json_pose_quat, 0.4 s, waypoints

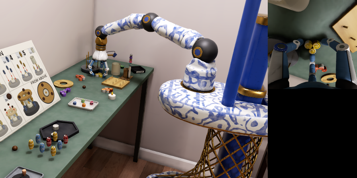R 621 -298 798, 0 0 -100, -5 100 0, 58, tips 0 -37 147, 32 18 147, -32 18 147. Base. Camera 159 1282 1405, 14 -91 -39, -98 -19 10
{"arm": {"position": [0.621, -0.298, 0.798], "rotation": [0.000, -0.024, 1.000, 0.000], "gripper": 0.058, "thumb": [0.000, -0.037, 0.147], "index": [0.032, 0.018, 0.147], "middle": [-0.032, 0.018, 0.147]}, "base": [0.000, 0.000, 0.000]}

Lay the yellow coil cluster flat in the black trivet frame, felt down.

{"arm": {"position": [0.621, -0.298, 0.799], "gripper": 0.032, "thumb": [0.000, -0.029, 0.147], "index": [0.025, 0.014, 0.147], "middle": [-0.025, 0.014, 0.147]}}
